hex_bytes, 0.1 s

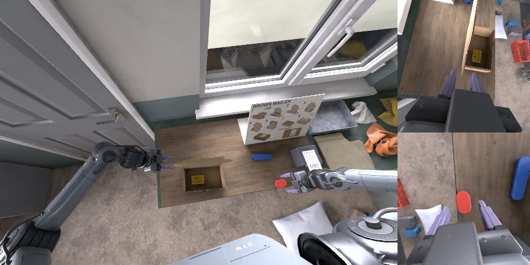R 492 879 38, -24 97 -2, -28 -5 96, 69. L -146 734 125, 57 82 4, 9 -1 -100, 36. Base. Head -17 69. Camera 963, 0 93 36, 100 0 0

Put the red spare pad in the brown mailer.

7FE80080E8008008004328008008008008008009F0800800800800800
